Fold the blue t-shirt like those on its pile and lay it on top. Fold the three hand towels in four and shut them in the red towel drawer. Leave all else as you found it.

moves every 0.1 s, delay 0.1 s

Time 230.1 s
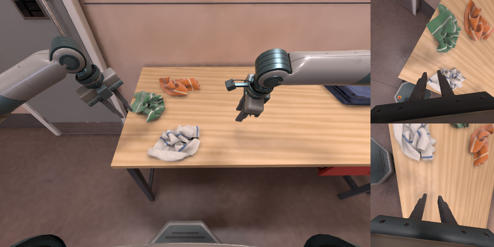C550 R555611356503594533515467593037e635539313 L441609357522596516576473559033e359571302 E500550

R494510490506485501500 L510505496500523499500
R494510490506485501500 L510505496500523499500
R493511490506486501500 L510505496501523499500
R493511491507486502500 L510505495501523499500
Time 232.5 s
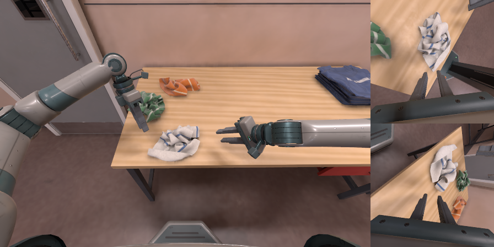C550 R538636347447571547449430550034e651562292 L457626349522593469560463429030e378581317 E500550

R486513499505486506500 L505514492498523498500e513493512
R485514498505486506500 L505515492498522498500e515493513
R485514498505487506500 L505516492498522498500e516495513
R485514498505487506500 L505516492498522498500e516493513
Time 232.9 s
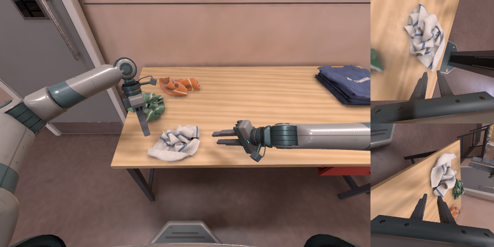C550 R534640347436565541447424538034e651564292 L459631347515591462539460417030e381578321 E500550

R486513499505487506500 L505516491498522498500e517493513
R487513499504488506500 L505515491498522499500e518496512
R488511499504489505500 L504514492498520499500
R489510498503491504500 L503513493498518499500
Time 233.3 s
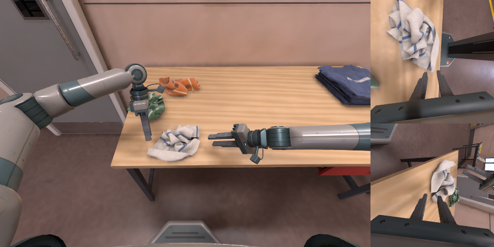C550 R530645347426558534448419526034e649566295 L460636344507590457517457411030e386576325 E500550

R491508499503492503500 L502511494499515499500e512503506
R493506499502494503500 L501509495499512499500e510499506
R495503499 L501505496e507497505
hold
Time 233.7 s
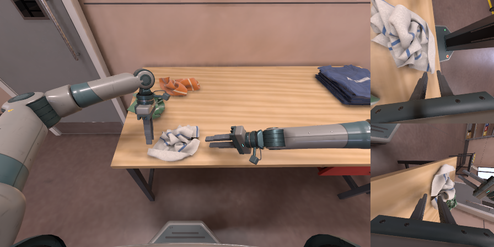C550 R527648347421554529450416519034e646567298 L461640343499589455500455411030e390577327 E500550

hold
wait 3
R499500500 L499500499
R498500500 L498500499
hold
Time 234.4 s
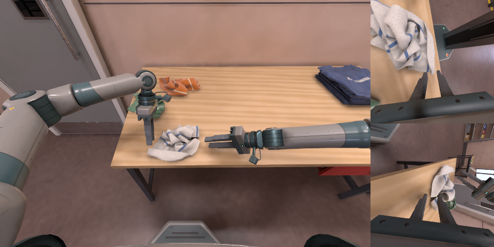C550 R526648347420553528450415518034e646567299 L462641342498589455497455411030e391576327 E500550

hold
hold
hold
R498498499500499498500 L500500499
R495497501499499495500 L500501498
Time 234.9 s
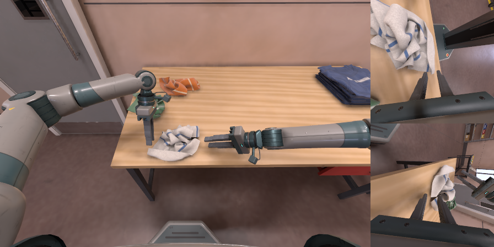C550 R526648347420553528450415518034e645567299 L461641342498589455497455411030e391576327 E500550

R492496502498498492500 L500503497
R490496504497498489503 L499504497
R489495504496498487500 L499505496
R488495505496498485500 L499506496
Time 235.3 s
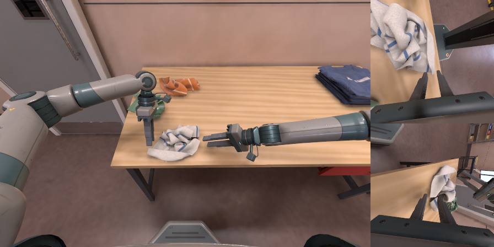C550 R524648348423558526444419518036e642561305 L461642342498589455497455411030e391577327 E500550

R489496504495497484500 L499507495
R489497504495497484500 L499507495
R490497503495497483500 L499507495
R491498503495497483503 L500507495
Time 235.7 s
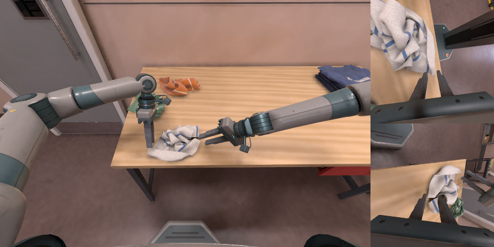C550 R520647350433571520432430520037e630546318 L461644341498589455497455411030e390578326 E500550

R492498502496497483500 L500507495
R494499502496497483500e431446528 L500507494
R494500501496498484500e438459522 L500506494
R494501500496498485500e446470517 L500506494
